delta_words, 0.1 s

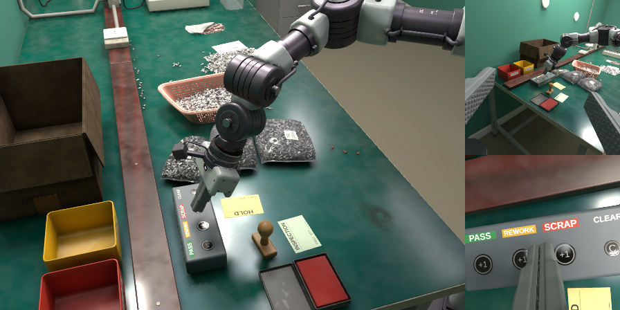R -75 628 575, -41 90 -14, -33 0 94, 0. L 528 279 99, -81 7 58, 58 15 80, 104. Camera 692, 0 64 77, 100 0 0

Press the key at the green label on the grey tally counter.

R right 13 down 6 near 52 ccw 5 L left 2 down 1 tipaway 0
